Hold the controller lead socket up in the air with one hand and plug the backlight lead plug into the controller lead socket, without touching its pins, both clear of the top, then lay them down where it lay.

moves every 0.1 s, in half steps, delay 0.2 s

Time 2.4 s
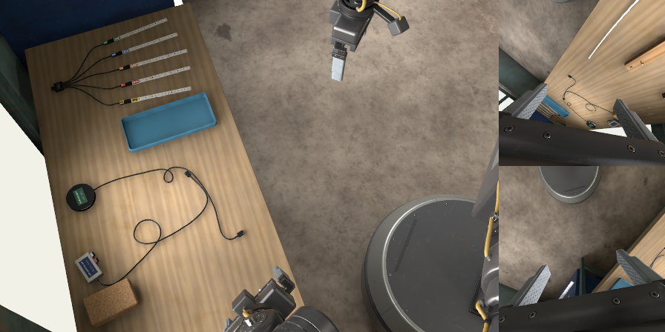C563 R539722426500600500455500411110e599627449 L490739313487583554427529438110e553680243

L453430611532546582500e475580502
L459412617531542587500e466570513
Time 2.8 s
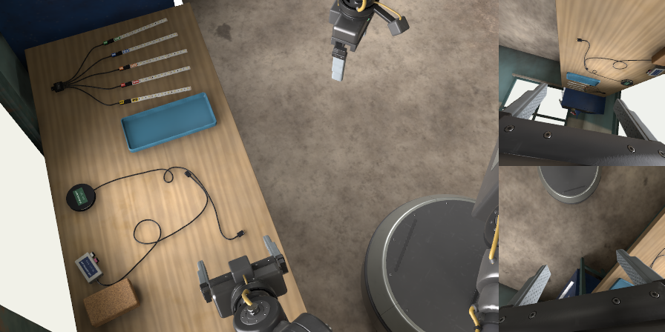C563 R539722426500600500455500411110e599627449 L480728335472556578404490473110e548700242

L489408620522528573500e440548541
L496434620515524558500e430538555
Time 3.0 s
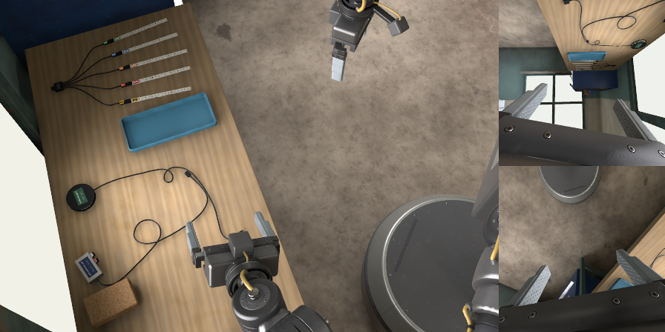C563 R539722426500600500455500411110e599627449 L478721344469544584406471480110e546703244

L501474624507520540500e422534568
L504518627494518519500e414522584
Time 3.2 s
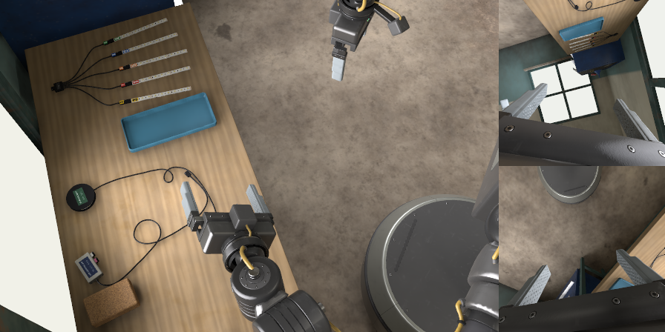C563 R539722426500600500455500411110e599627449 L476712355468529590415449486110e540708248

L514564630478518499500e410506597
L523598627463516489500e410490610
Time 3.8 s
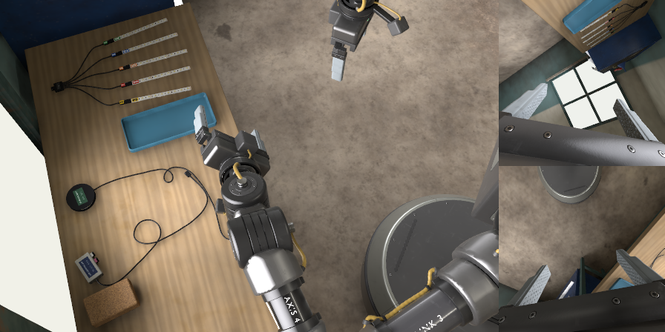C563 R539722426500600500455500411110e599627449 L480725392484542589421440514110e515711275

L532582515435512513500e467410610
L527566493436512517500e480408597
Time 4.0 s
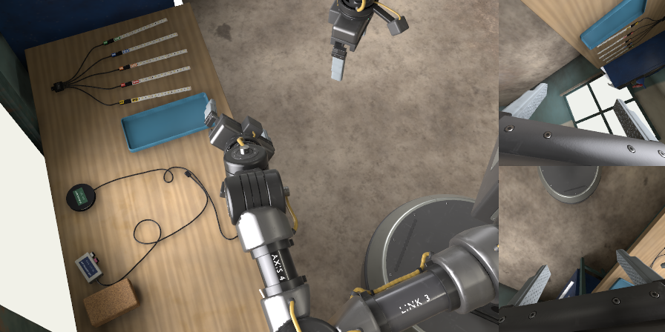C563 R539722426500600500455500411110e599627449 L485739401489565575421448533110e507701292

L523550473439514520500e491408587
L517540456444514521500e502412575
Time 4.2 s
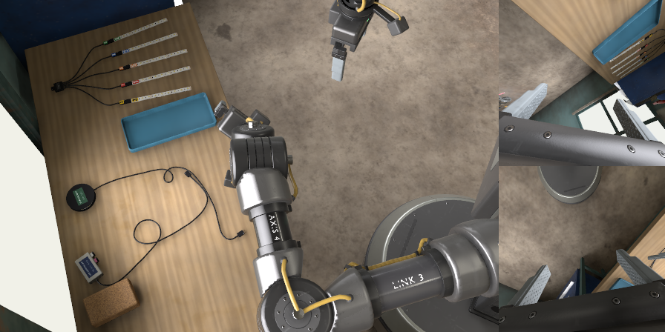C563 R539722426500600500455500411110e599627449 L488747402488579560426453548110e504692302

L511530444448514520500e510414566
L506520435449510519500e515416558
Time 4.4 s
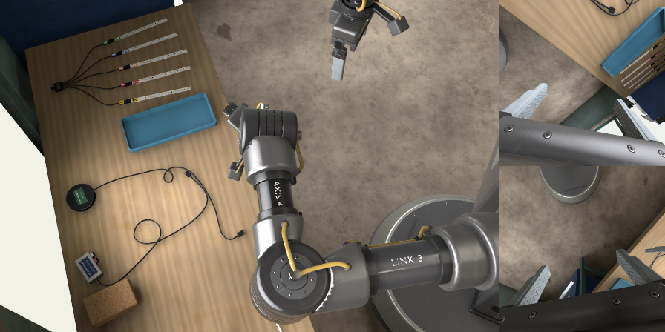C563 R539722426500600500455500411110e599627449 L489751400486587548430457557110e504688306

L499510427451508518500e520420552
L493502422454508520500e525422542
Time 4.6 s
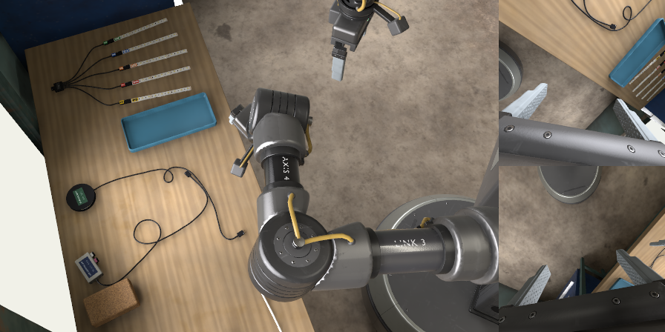C563 R539722426500600500455500411110e599627449 L490754395482593533436463567110e505680312

L487492418458504518500e527430537
L485484417460502518500e528434535
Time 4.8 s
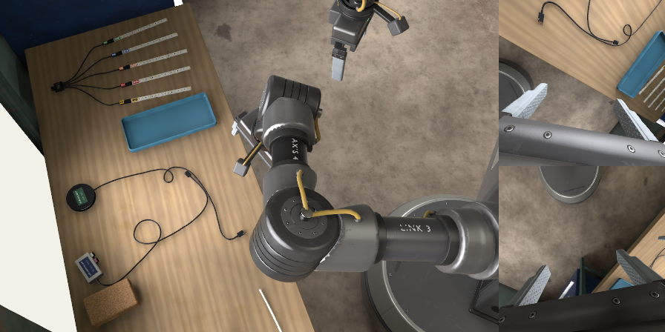C563 R539722426500600500455500411110e599627449 L490755386475596515441473576110e508668319

L482478420463500516500e529440530
L481474424467498515500e530444528
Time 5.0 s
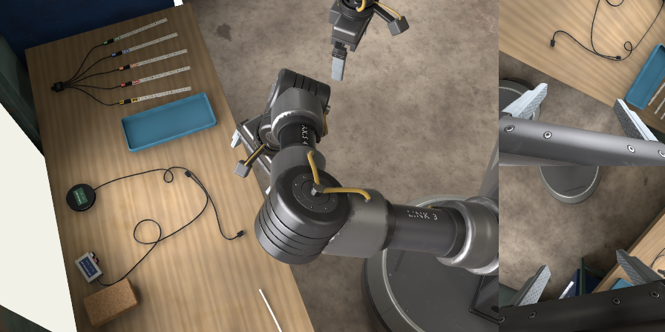C563 R539722426500600500455500411110e599627449 L489755380470595505443478580110e509665321

L483470430471496514500e528452522
L483468436475496513500e528456520
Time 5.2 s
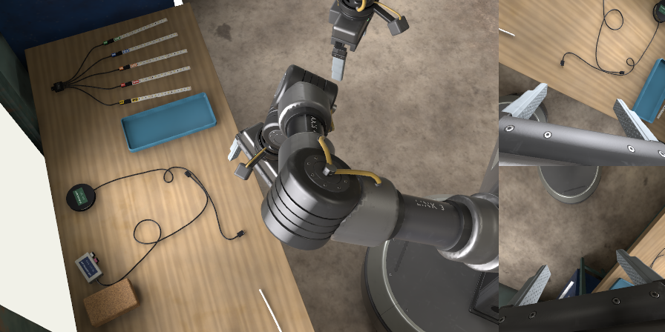C563 R539722426500600500455500411110e599627449 L487752370464593490445487582110e514657325

L485468442477496512500e525462517
L487470449480496509500e522468516
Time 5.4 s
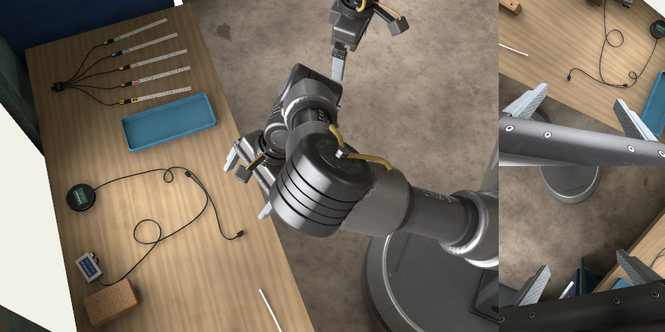C563 R539722426500600500455500411110e599627449 L485749363460590481444492583110e516652326

L492474456484496508500e519476513
L493478466487496506500e515480508
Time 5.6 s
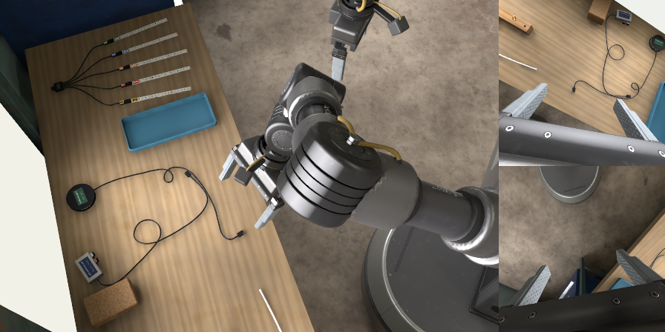C563 R539722426500600500455500411110e599627449 L484747359457587476444495582110e517650327

L494484477491498505500e511488507
L496490487495498504500e506492504
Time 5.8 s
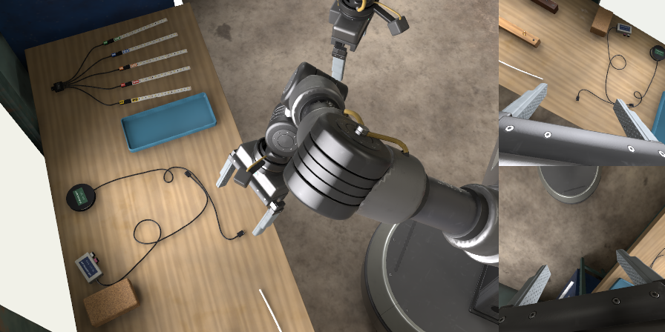C563 R539722426500600500455500411110e599627449 L483744353455584470442499582110e520647328

hold
hold
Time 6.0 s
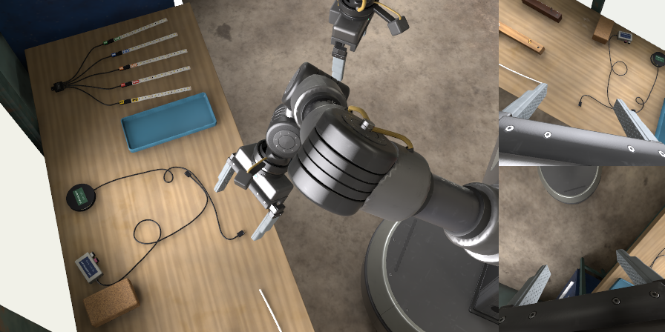C563 R539722426500600500455500411110e599627449 L482742352454583467442500581110e521646329

hold
L499520504500500500475
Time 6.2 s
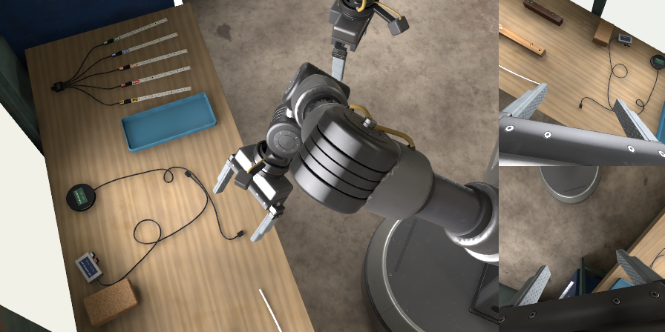C563 R539722426500600500455500411110e599627449 L482742351453582466441500581110e521646329

L499542509500500500460
L497570516500502500460
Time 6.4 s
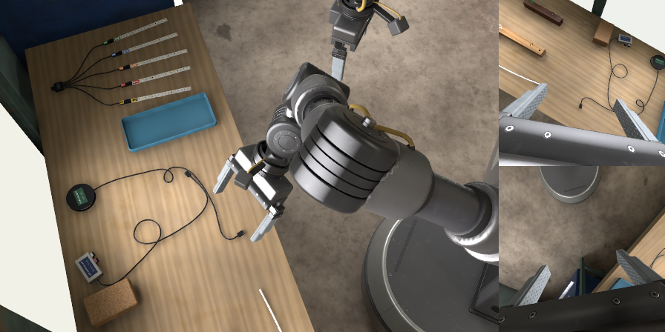C563 R539722426500600500455500411110e599627449 L482743351453582466441500581110e520647329

L494588519500502500460
L496598518500502500460e465566546
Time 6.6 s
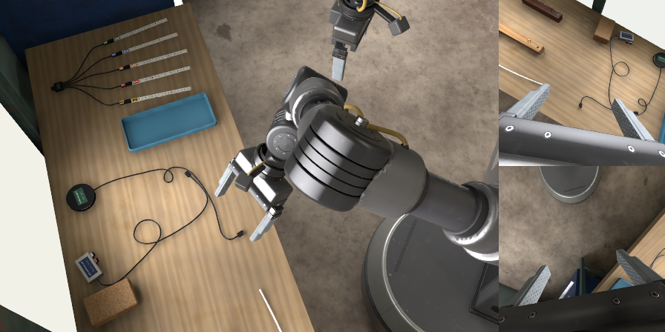C563 R539722426500600500455500411110e599627449 L482747352453582466441500581096e519648331

L497600516500500500462e469568546
L497596511
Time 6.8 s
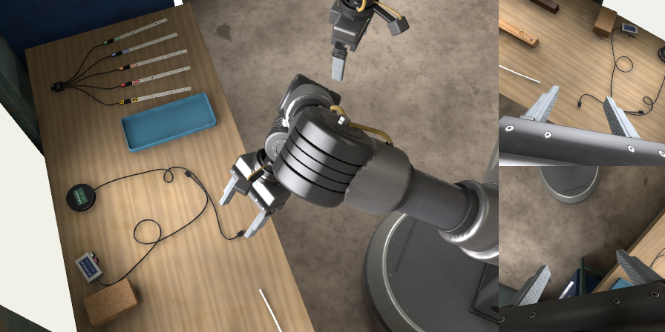C563 R539722426500600500455500411110e599627449 L481756354453582467442500581067e516654334

L499594509e468582525
L499574504e470576506
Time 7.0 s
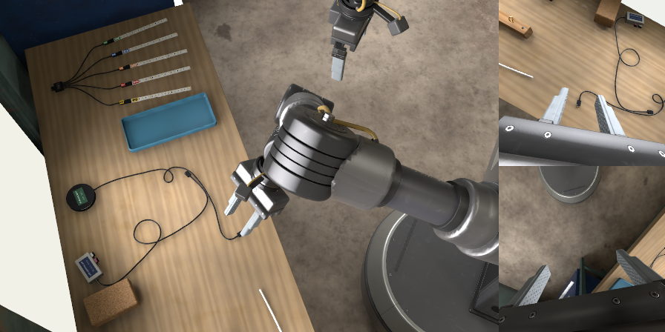C563 R539722426500600500455500411110e599627449 L481768356453582466442500581036e511665341

L501554502e478558499
L500528500
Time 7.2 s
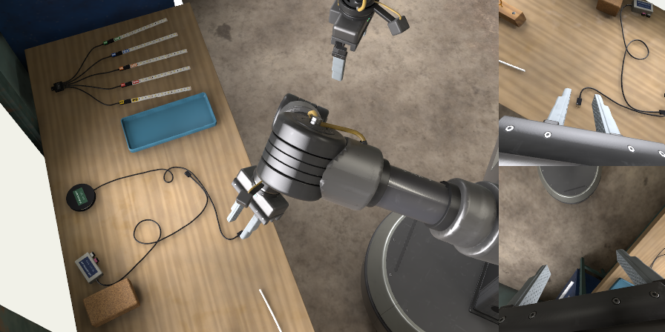C563 R539722426500600500455500411110e599627449 L481775356453582466442500581036e510669342

hold
hold
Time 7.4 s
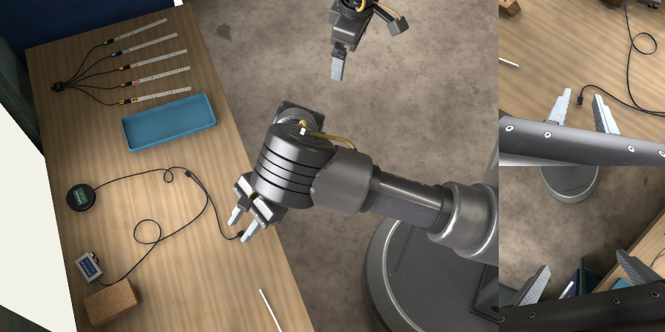C563 R539722426500600500455500411110e599627449 L480780356453582466442500581036e507676342

hold
hold
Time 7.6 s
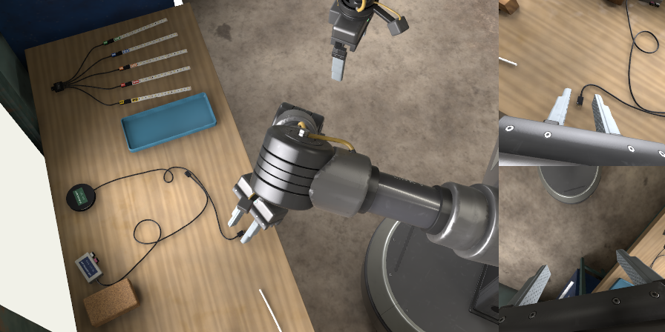C563 R539722426500600500455500411110e599627449 L480780356453582467442500581036e507676342

L500506500500500500486
L502512499
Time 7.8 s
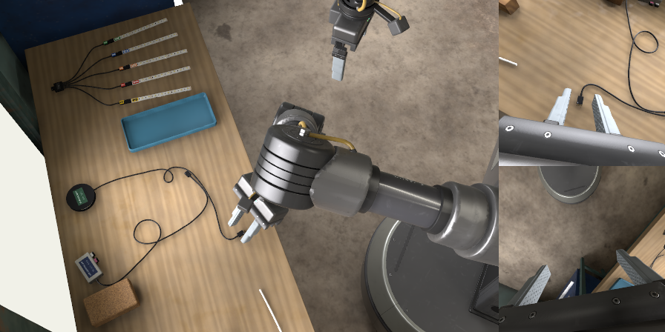C563 R539722426500600500455500411110e599627449 L481780356453582467442500581036e507676342

L503514501
L500512500
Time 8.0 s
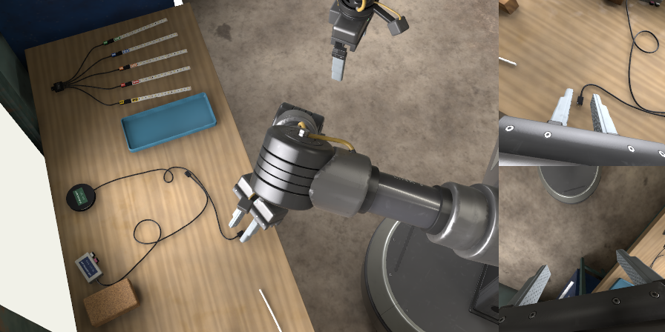C563 R539722426500600500455500411110e599627449 L481781356453582467442500581022e507677343

L500510500
L500508500
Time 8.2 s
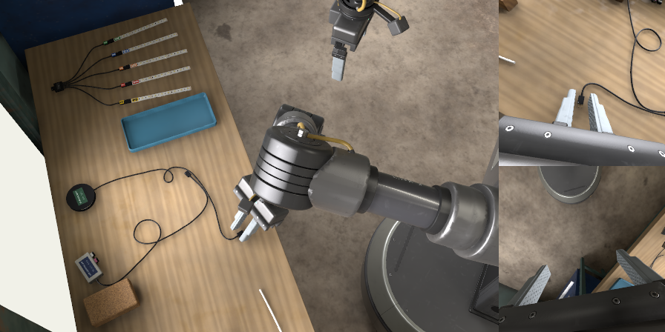C563 R539722426500600500455500411110e599627449 L481782356453582467442500581022e506678343

hold
hold
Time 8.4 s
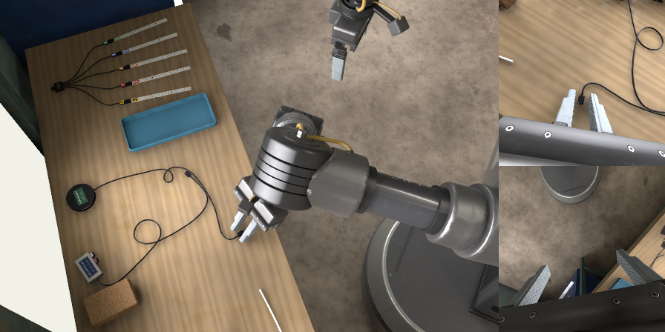C563 R539722426500600500455500411110e599627449 L481783356453582467442500581022e506679343

hold
L500504500499500498495
hold
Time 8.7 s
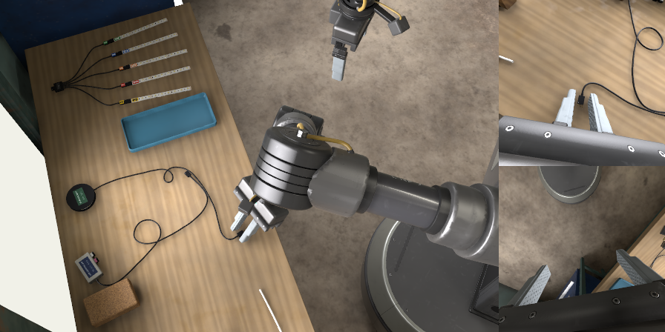C563 R539722426500600500455500411110e599627449 L481783356453582466442500581022e506679343

L502504499500500500495
L502504499502500499495
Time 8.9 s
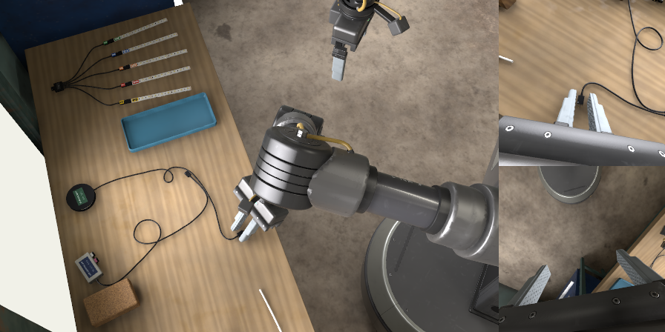C563 R539722426500600500455500411110e599627449 L480783357453582466442500581017e506679343

L503504497501500497495
L502504499499500498497
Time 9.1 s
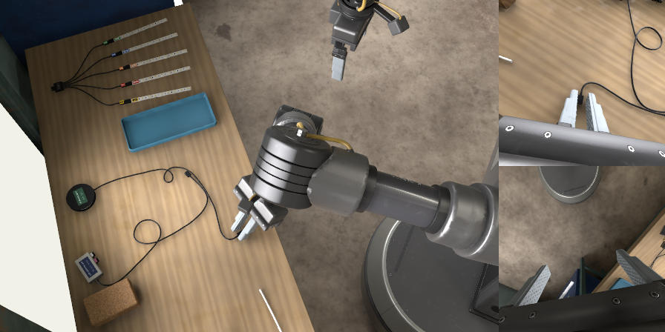C563 R539722426500600500455500411110e599627449 L480783357453581466442500582013e506679344

L500504500500500500497
hold
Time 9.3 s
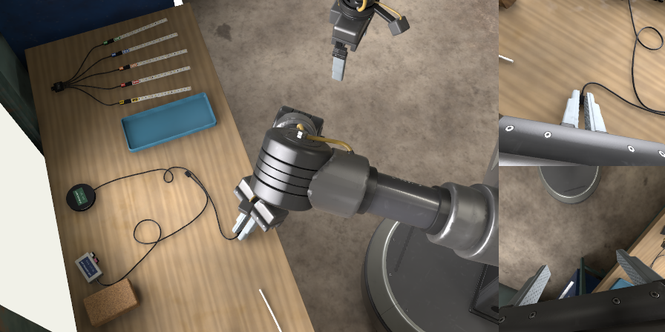C563 R539722426500600500455500411110e599627449 L481783356453582467442500582010e506679343

R496502501499502498496 L500500500502504499500
R490504501498508494500 L501492502499514498500
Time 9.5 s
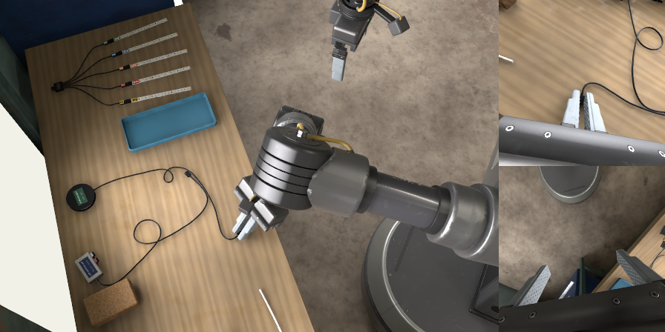C563 R539722426500600500455500411110e599627449 L481783356453582467442500582009e506679343

R484508501495514491495 L502482506499524498500
R478512503492518490496 L503474509500532500500
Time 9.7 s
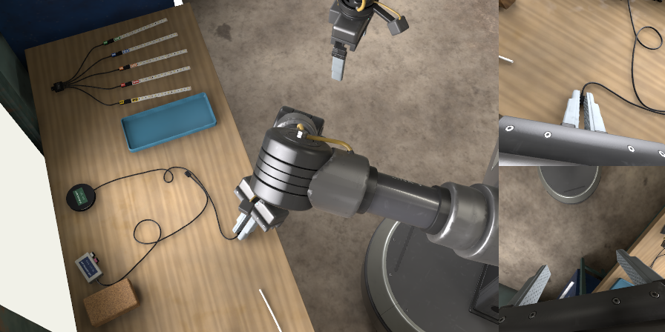C563 R539722426501600500454500411106e599627449 L481783356452582468443500583009e506679343

R475514506492520488495 L506472513500536500500
R472514505491524486496 L508472516500538500500e499482458
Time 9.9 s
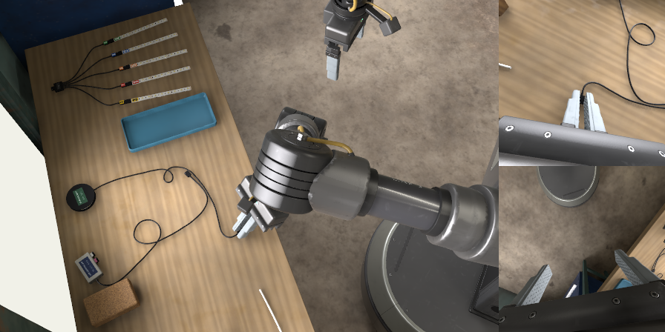C563 R537723426504600498449500414102e597629449 L481781357450582472451501587009e506677341

R472514503491524486495 L506474519500540500500e496492451
R470516504489524487495 L504476520500542500500
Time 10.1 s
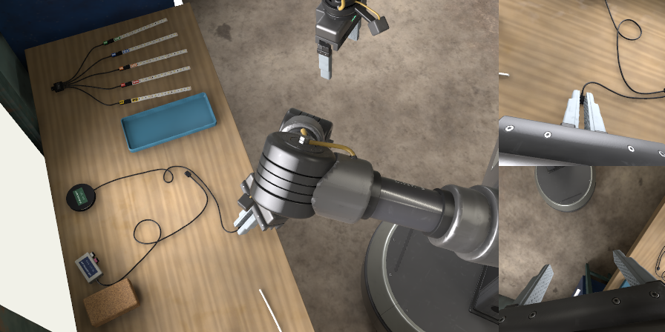C563 R534725427508600494443500418098e593632451 L482778358447582478463500593009e507675338

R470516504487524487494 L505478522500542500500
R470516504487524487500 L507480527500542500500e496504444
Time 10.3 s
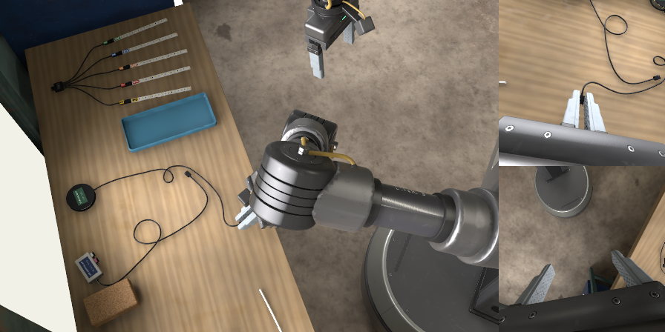C563 R530726427513599489435500424093e588637453 L482775361444582488479500598009e506673331

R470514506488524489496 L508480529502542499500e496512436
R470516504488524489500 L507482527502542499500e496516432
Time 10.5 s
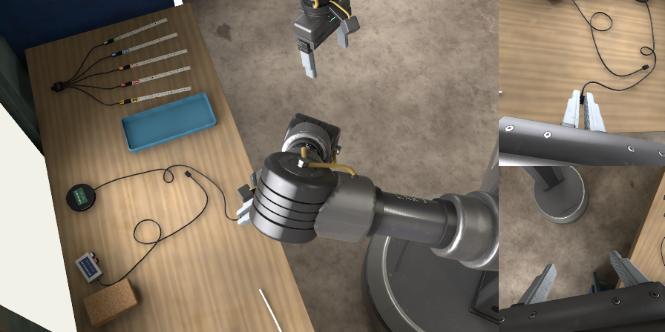C563 R527728427516597484429500430089e584642455 L483773363443582496493500600009e506673327

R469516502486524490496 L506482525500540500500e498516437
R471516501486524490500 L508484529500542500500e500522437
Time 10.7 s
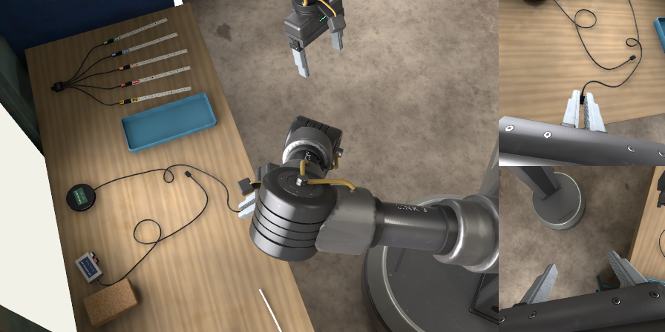C563 R525729428518596480425500434085e583644456 L483771365443582502504500600009e506674323

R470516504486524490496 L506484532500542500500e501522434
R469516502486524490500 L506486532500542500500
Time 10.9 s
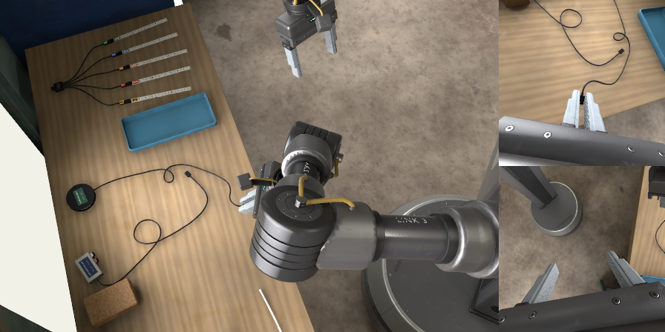C563 R521731428520594472418500442081e579650459 L484769369444582512522500598009e506676314

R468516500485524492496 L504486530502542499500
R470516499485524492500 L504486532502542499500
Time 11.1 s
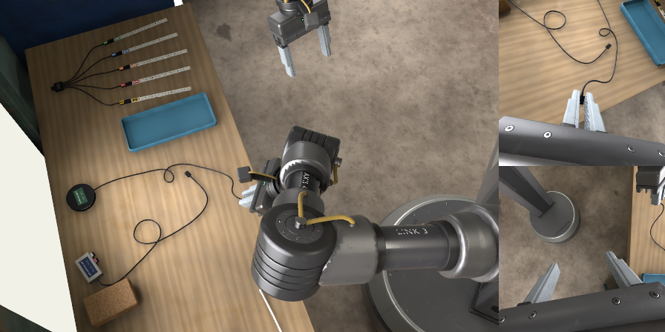C563 R519732428521592468415500447077e577652460 L485768371446582518532501595009e506677311

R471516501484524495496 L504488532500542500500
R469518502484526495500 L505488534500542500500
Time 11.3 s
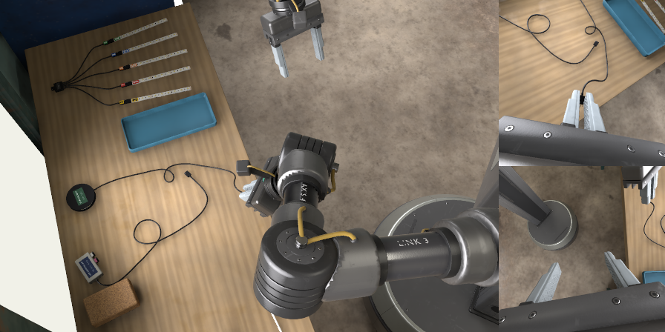C563 R516734428520590461411500454073e575657462 L485767374449582526545500589009e506679306

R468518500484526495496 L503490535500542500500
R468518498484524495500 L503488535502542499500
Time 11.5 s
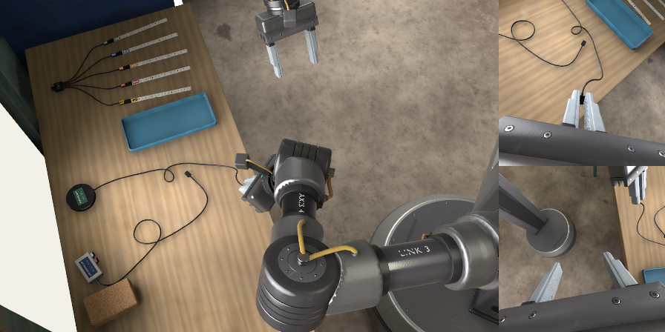C563 R513735428519587455408500462069e573661465 L485766377453582532557501582009e507680301

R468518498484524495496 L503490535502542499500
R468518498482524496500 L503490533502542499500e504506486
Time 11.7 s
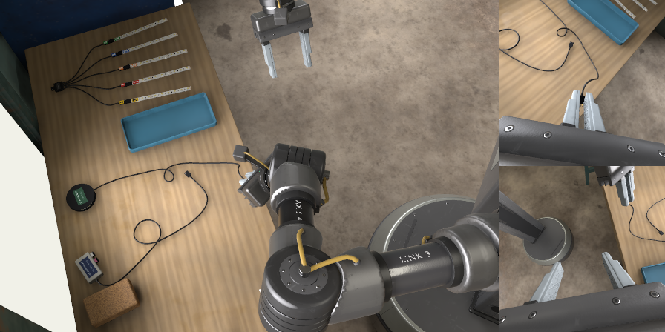C563 R510737428516584449404500470065e572666467 L486765381458582538568501573009e507682298

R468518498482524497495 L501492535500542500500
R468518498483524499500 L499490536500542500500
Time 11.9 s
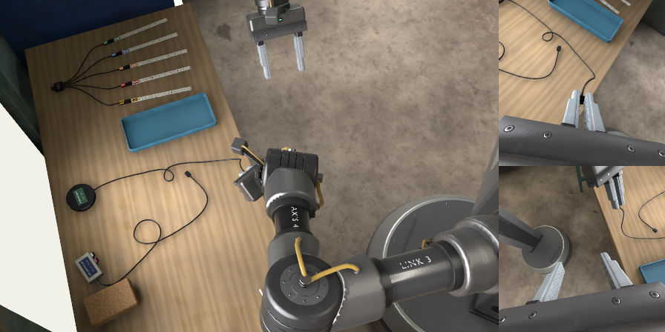C563 R507739428513581443402500478061e571670470 L486764384464582544578500563009e508684296

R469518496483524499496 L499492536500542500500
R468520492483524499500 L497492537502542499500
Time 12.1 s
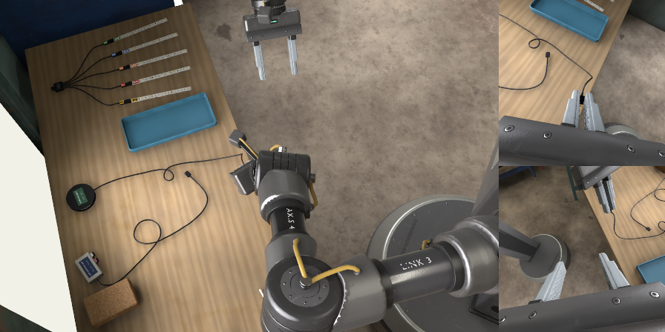C563 R504741428509577437401500486056e570675472 L486763388471582549586500551009e508684295

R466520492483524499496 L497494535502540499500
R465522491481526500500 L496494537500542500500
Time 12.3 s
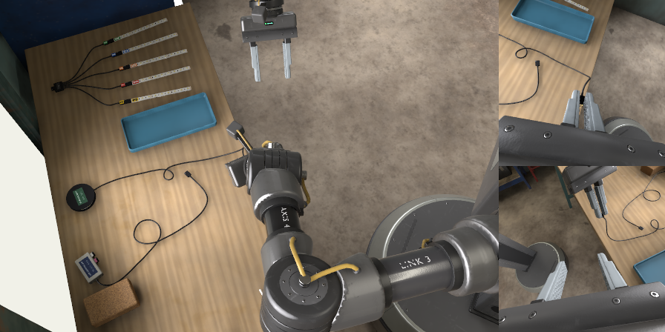C563 R501743427504573432400500494052e570680475 L486762391478582552592500538009e507684296

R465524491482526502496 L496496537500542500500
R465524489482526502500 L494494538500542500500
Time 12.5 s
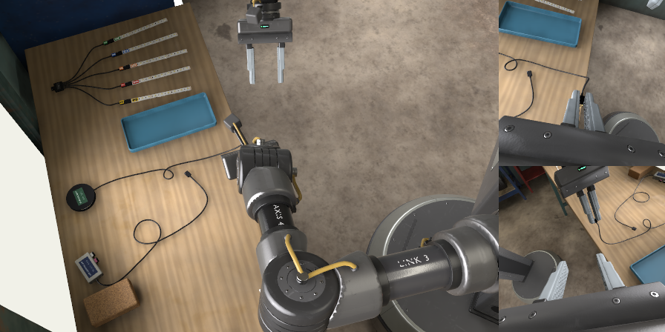C563 R497744426499569428400500502048e569684477 L485762394486582555597500526009e507685297

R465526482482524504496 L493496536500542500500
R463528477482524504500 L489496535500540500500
